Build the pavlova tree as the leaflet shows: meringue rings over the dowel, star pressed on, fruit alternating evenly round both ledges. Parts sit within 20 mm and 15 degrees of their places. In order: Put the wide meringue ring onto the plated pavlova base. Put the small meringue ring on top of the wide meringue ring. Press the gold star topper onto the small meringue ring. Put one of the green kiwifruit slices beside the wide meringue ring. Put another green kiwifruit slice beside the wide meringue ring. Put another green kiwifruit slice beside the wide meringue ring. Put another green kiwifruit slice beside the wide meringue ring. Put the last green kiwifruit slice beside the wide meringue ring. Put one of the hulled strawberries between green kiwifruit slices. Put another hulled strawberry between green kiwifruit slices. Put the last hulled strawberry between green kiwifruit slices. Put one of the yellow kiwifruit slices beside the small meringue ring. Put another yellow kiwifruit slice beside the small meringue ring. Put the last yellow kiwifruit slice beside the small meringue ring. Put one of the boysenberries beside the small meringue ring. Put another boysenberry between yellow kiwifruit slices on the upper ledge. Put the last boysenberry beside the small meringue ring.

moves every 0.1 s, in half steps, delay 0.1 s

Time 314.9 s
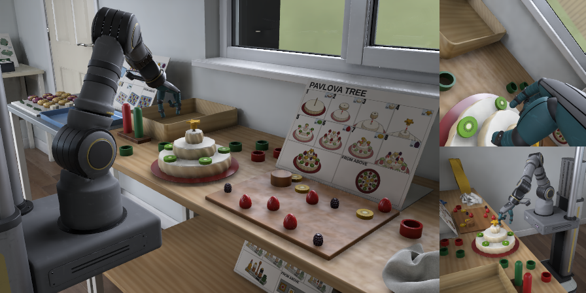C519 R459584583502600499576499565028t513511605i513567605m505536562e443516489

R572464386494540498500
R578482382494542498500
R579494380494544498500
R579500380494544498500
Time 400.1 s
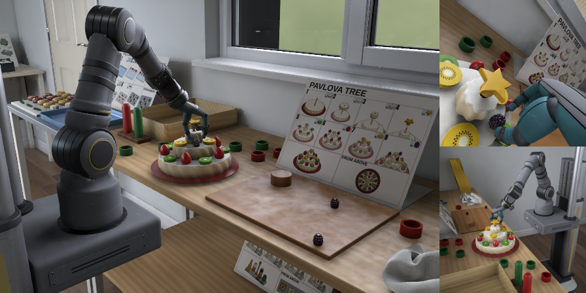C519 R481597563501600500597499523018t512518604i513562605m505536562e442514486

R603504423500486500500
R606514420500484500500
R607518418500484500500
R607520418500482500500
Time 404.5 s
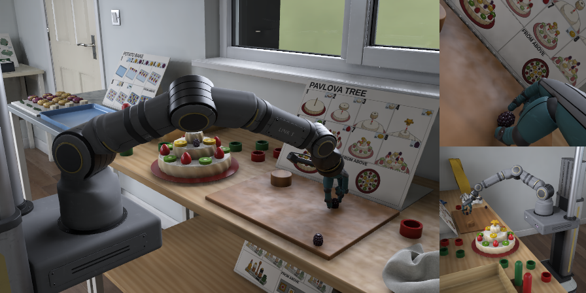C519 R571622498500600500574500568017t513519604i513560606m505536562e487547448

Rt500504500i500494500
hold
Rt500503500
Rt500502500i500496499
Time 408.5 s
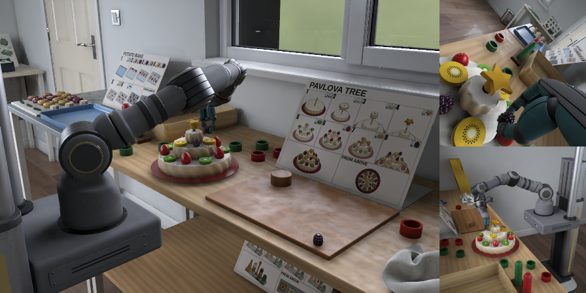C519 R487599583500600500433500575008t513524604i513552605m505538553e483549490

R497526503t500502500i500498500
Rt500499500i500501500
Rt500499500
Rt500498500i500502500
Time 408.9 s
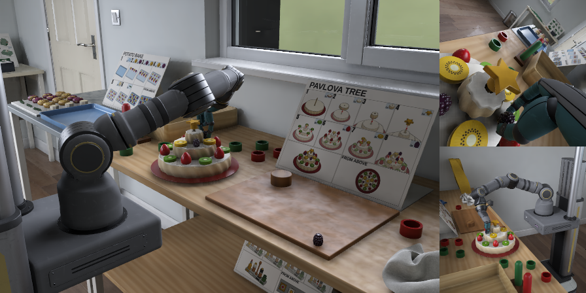C519 R486603584500600500432500574010t513523604i513554606m505538553e483552492

Rt500498500i500502500
Rt500496500i500504500
Rt500497500i500505500m500500501
Rt500499500m500499504
Rm500500505
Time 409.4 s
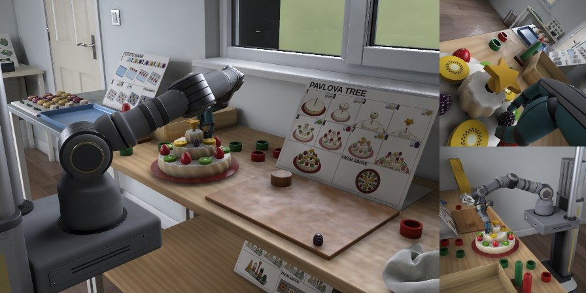C519 R486603584500600500432500574016t513519604i513558606m505538554e483552492

Rm500500505
Rm500500505
Rm500499503
Rm500499503
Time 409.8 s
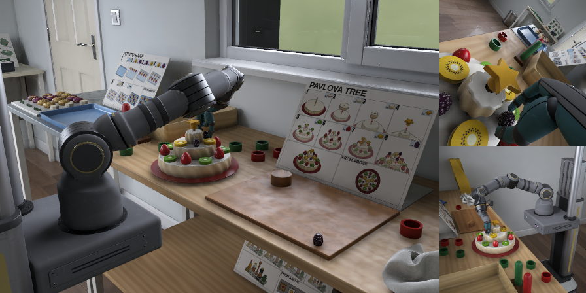C519 R486603584500600500432500574016t513519604i513560606m505537560e483552492

Rm500500502
hold
Rt500499500
hold
hold
R501500498
hold
hold
R501498498
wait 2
R501470498
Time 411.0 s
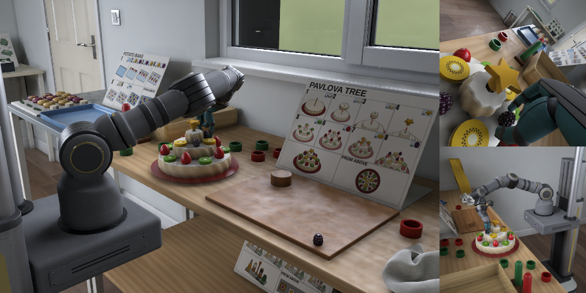C519 R486603584500600500432500574017t512519604i513560606m505537562e483552492

R501440498t500498500i500502499
R506406489500504500500
R512394473500508500500i500502500
R531412439500512500500
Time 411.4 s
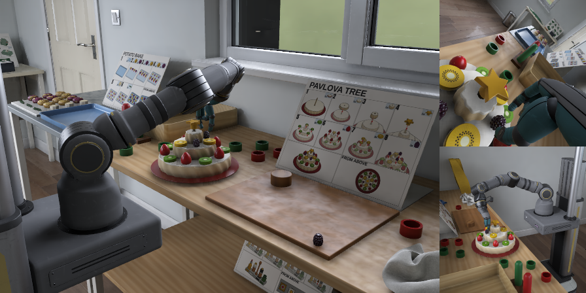C519 R486595584500600500433500574019t512518604i513561605m505537562e482549492

R547446407500514500500
R560482384500516500500e521466386
R565502375500516500500
R566514373499518502500
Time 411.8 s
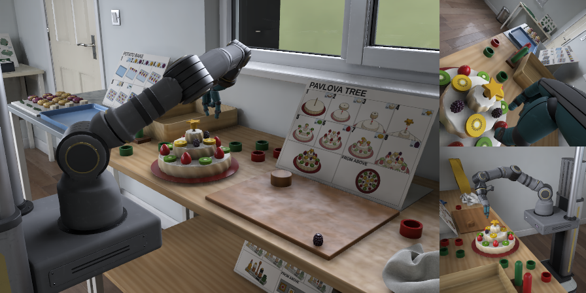C519 R493584570500600500439500579020t512517604i513563606m505537562e483541479

R566520373499518502500
R566522373497518501500
R566522373498518499500
R566522375498520499500
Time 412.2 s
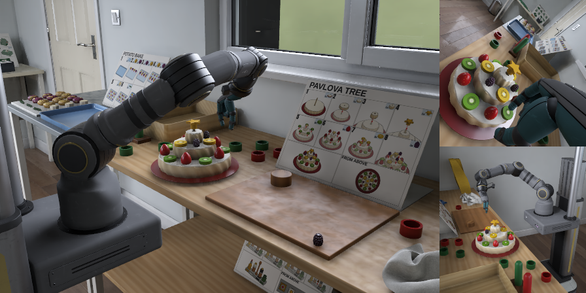C519 R504587549500600500448500585020t512517604i513562606m505537562e484538459

R566522375500520500500
R566522375499520502500e482510421
R565522375499520502500e482516427
R566522375497520501500e482516434
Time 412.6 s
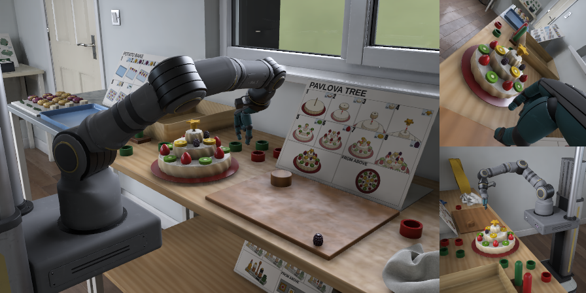C519 R516591527500600501458500591020t512517604i513562606m505537562e480538444

R566522375498520499500
R565522375498520499500
R565522375500520500500
R566522375500520500500
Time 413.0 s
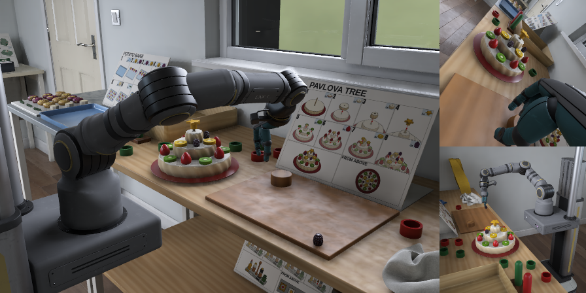C519 R527595505500600500470500595020t512517604i513562606m505537562e477541433

R565522375500520500500
R565522377498518499500
R565524377498518499500
R565526377498516499500
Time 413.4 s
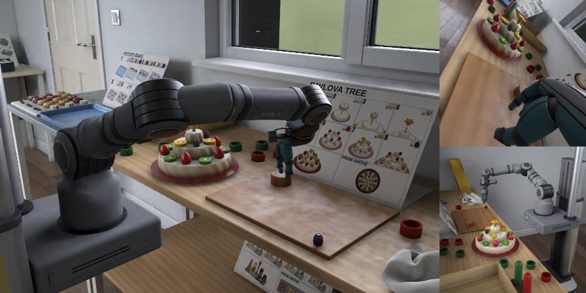C519 R538598484500600501481499598020t512517604i513562606m505537562e475545426

R564530379500516500500e518546492
R561536386498514499500e524554498
R554542401497512501500
R540546425498510499500
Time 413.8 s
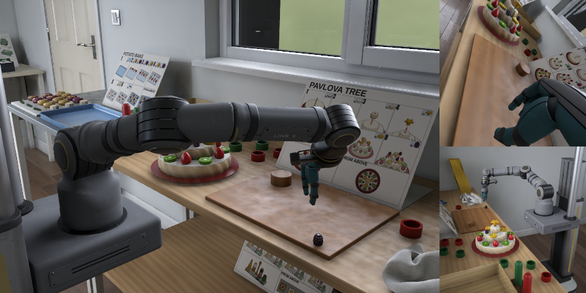C519 R549603463500600501490499600020t512517604i513562606m505537562e478552424

R526546452
R513534475498504499500
hold
hold
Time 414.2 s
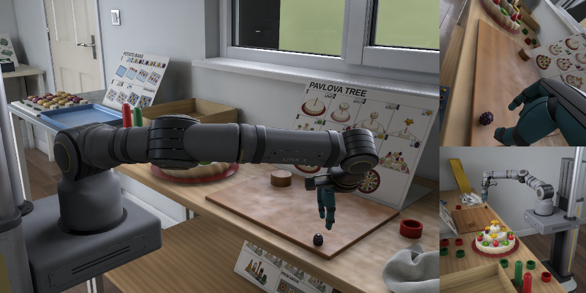C519 R555611452500600500495500600020t512517604i513562606m505537562e481559426

hold
hold
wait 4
R493512508
R487526512
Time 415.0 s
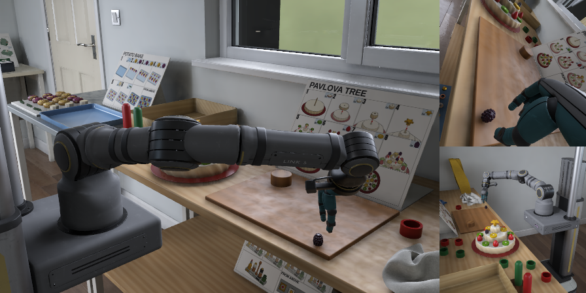C519 R555612452500600500495500600020t512517604i513562606m505537562e481559426

R482540513
R483546511
R488544508
R495536507
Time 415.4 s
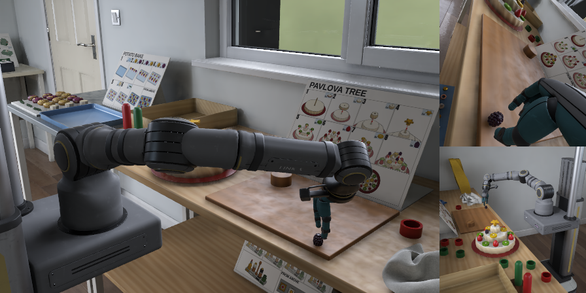C519 R552617454500600499495501600020t512517604i513562606m505537562e480560423

R499522502
hold
hold
Rt500503500i500496500
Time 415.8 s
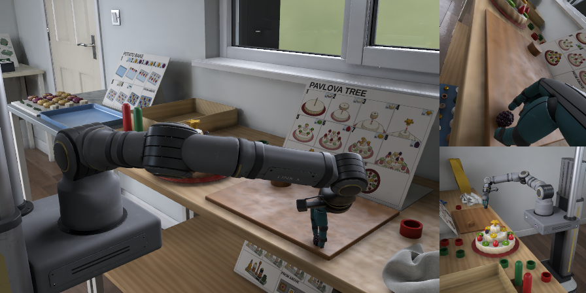C519 R552622454500600500495500600020t512517604i513562606m505537562e480561422

Rt500505500i500494500
Ri500494500
Rt500504500i500494500
Rt500504500i500494500
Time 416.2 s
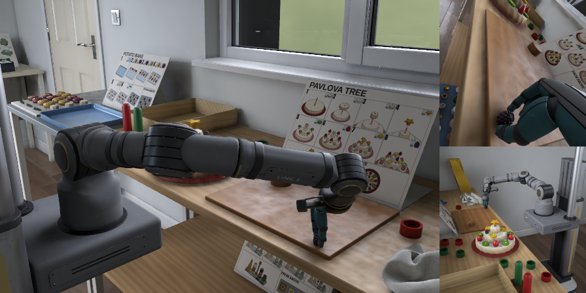C519 R552622454500600500495500600013t512521604i513557606m505537562e479561422

Rt500504500
Rt501500500
Rt501504499i501494498m500500499
Rt501507498i501491497m500500497
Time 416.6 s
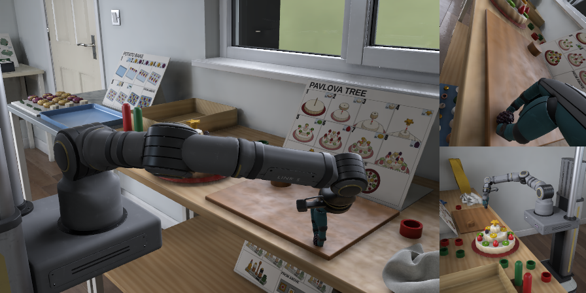C519 R552622454500600500495500600010t513522605i513554606m505537562e479561422

Ri501493498
Rt500509498i501493498m500500497
Rm500500497
Ri501492498
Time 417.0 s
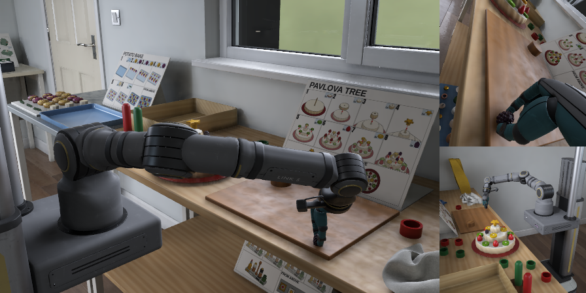C519 R552622454500600500495500600008t513523604i513552605m505537559e479561422

Rm500500497
hold
R499486504
R496462505m500500498
R485438522500502500500
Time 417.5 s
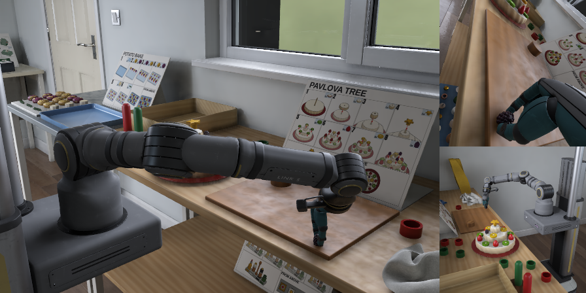C519 R552622454500600500495500600008t512523604i513552605m506537556e479561422

R468422546500504500500
R451422574500506500500e459434485
R436430592502506501500e454434485
R430444604502506501500e456438492
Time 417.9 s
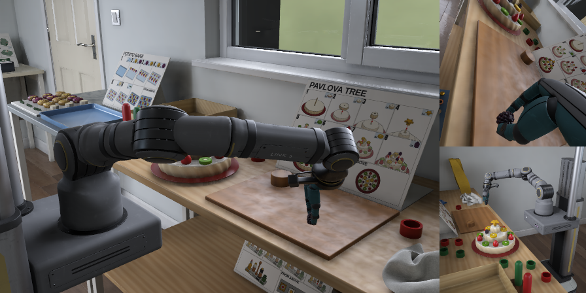C519 R547610461500600499497501600008t512523604i513552605m506537554e475552421

R425454611502506501500e459438502
R422460614500508500500e462440510
R422462614500508500500
R422464614502508501500
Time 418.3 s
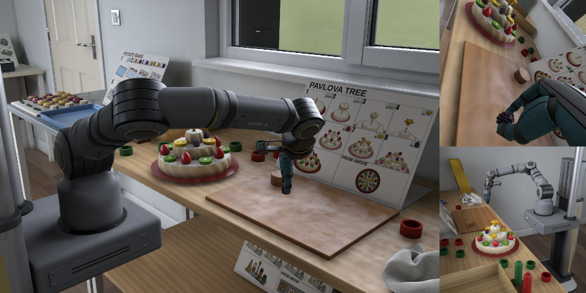C519 R535601479501600500501500600008t512523604i513552605m506537554e468541421

R422464612501508503500
R422464614501508503500
R422464614502508501500
R423464615502508501500
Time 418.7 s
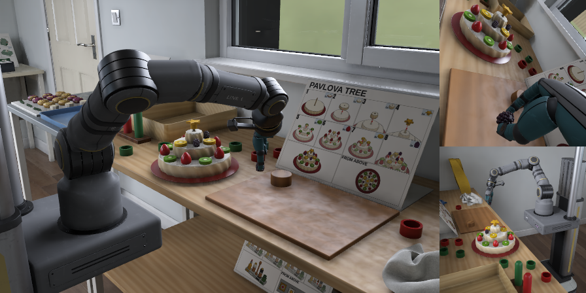C519 R521595498500600499506501600008t512523604i513552605m506537554e462531426

R422464612502510501500
R424464613500510500500
R422466612500510500500
R422466612500508500500
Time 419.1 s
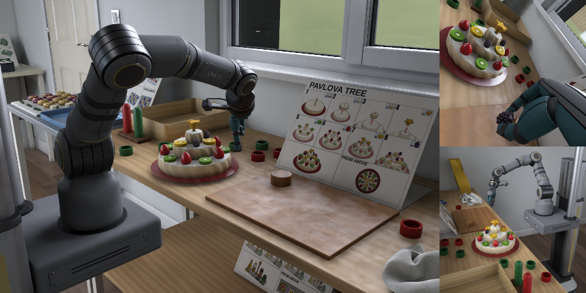C519 R508589518500600500512500599008t512523604i513552605m506537554e458522435

R422466612502508501500
R424464613502508501500
R424464613502510501500
R422464612502510501500
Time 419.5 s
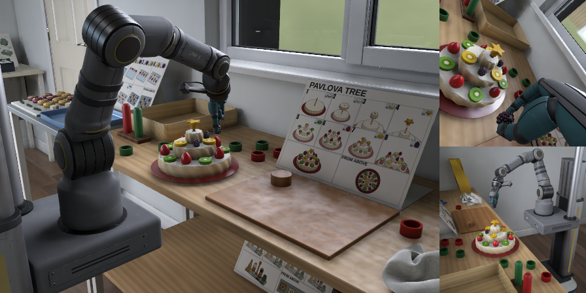C519 R495583537500600499517501599008t512523604i513552605m506537554e453515447

R424464613502510501500
R424470613500508500500e465486583
R425478611501506498500e490498573
R426498607503506499500e516508566
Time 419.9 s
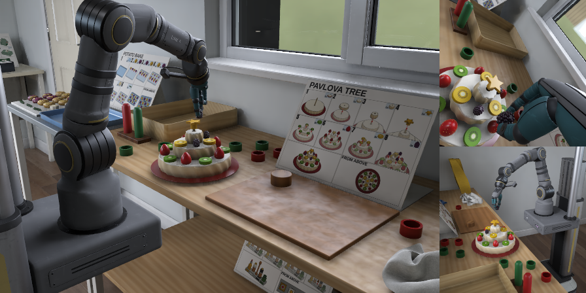C519 R482577556500600499523501597008t512523604i513552605m506537554e446511462

R430530602503506499500
R440566588502506501500
R454594566500506500500
R470604542
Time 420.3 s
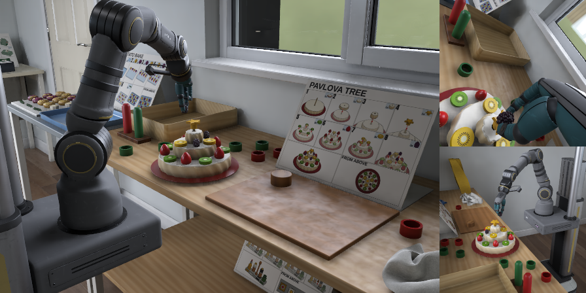C519 R470580574500600500527500596008t512523604i513552605m506537554e450513474

R483600522501504498500
R493586508
R497568501
R501546498502500501500t501504499i500496499
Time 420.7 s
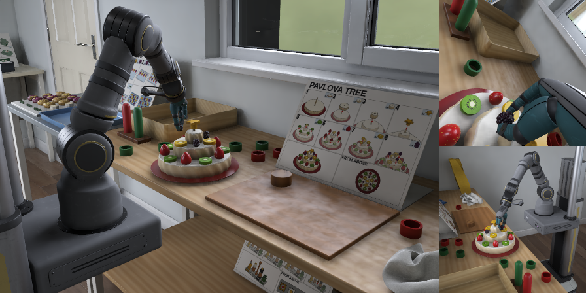C519 R466597580500600499529501596008t512523604i513552605m506537554e452517483

R501526498t500501500i500499500
Rt500499500i500501500
Rt500498500i500502500
Rt500498500i500502500
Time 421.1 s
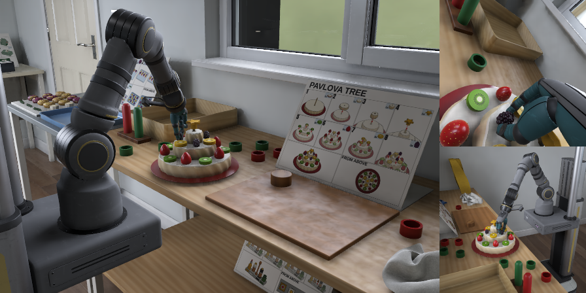C519 R465603580500600500529500596010t512522605i513553606m506537554e452518486

Rt500497500i500502500
Rt500496500i500506500m500500502
Rt501498500i500505500
Rm500500506
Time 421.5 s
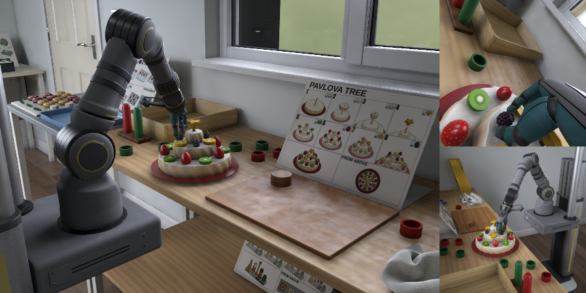C519 R465603580500600500529500596016t512519604i513558606m506537555e452518486

hold
Rm500500505
Rm500500502
Rm500500502
hold
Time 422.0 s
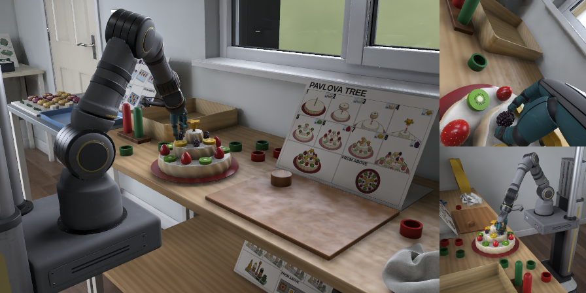C519 R465603579500600500529500596017t513519604i513560606m506537562e452518486

hold
hold
hold
R503500497
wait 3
R497476497
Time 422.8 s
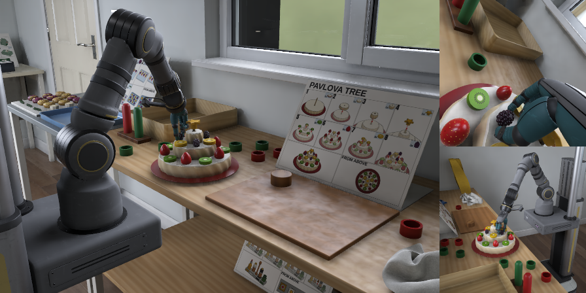C519 R466603579500600500529500596017t513519604i513560606m506537562e452518485

R487456495t500498500i500502499
R457442484t500493500i500507499
R422442473t500487500i500513500
R398446464t500483500i500516500
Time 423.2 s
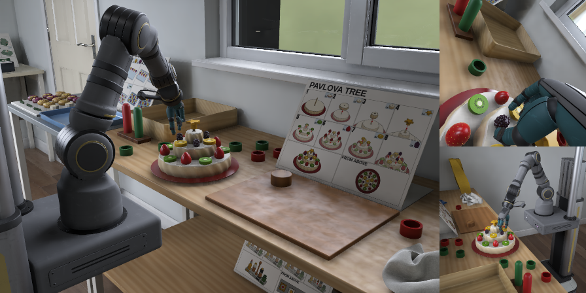C519 R462596578500600500529500596023t513515605i513564605m506537562e450516483

R389448461t500482500i500518500
R387448460t500482498i500517498
R387446460
R385446459t500493499
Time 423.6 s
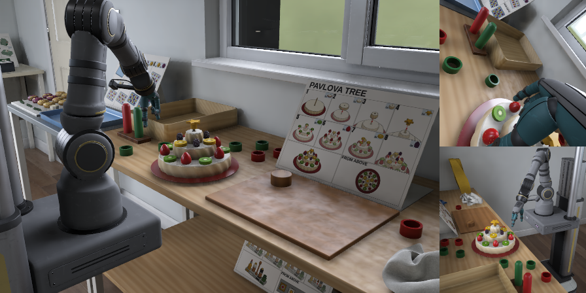C519 R443587571500600501529499596055t512494604i513586605m506537562e436510474

R387448460
R394452463
R406456465e434510452
R425464472e450510462
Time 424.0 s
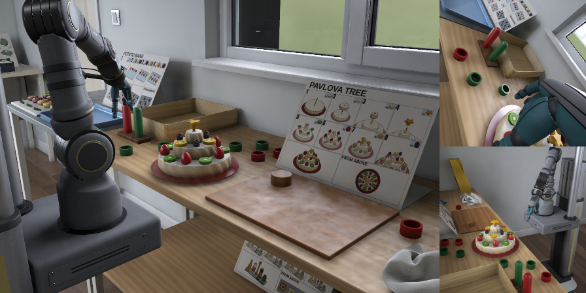C519 R423579565501600501529499596061t512489603i513589604m506537562e420509464

R444472479
R466482487
hold
R498496499
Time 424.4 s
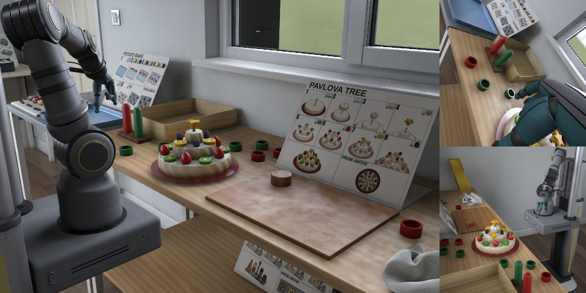C519 R414574561500600500529500596061t512489603i513589604m506537562e412511459

hold
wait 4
R504500501
hold
hold
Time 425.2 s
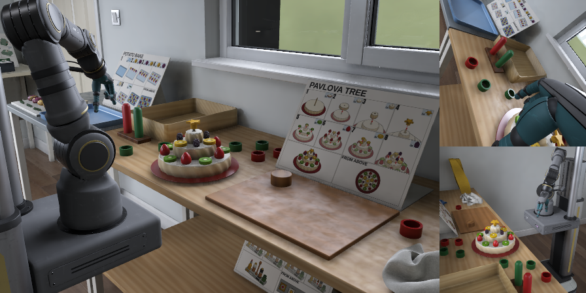C519 R414574561500600500529500596061t512489603i513589604m506537562e412511459

hold
hold
hold
hold
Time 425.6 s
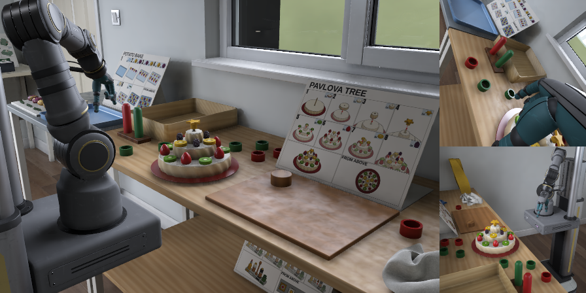C519 R414574561500600500529500596061t512489603i513589604m506537562e412511459

hold
hold
hold
hold
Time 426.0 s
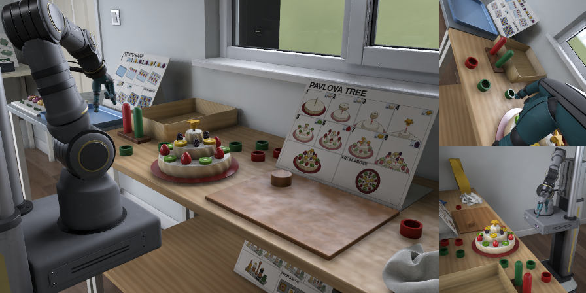C519 R414574561500600500529500596061t512489603i513589604m506537562e412511459

hold
hold
hold
hold
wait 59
done
